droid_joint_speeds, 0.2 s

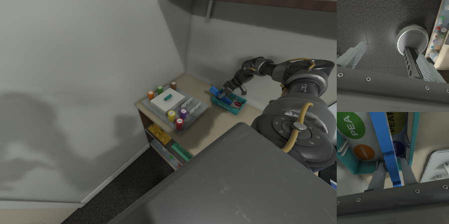R joints 82 85 -103 68 -52 16 59, 419 -735 68, 33 7 -94, -31 95 -4, 32. L joints 164 -14 128 139 28 38 148, 305 391 368, 0 0 -100, 0 -100 0, 110. Torso joints 792. Base. Head -34 50. Camera 114 -44 633, 53 -36 -77, -56 -83 0

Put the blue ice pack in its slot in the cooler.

[0.00, 0.00, 0.00, 0.00, 0.00, 0.00, 0.00, 0.89, 0.00, 0.00, 0.00, 0.00, 0.00, 0.00, -0.01, 0.00, 0.000, 0.000, 0.000, 0.00, 0.00, 0.00]
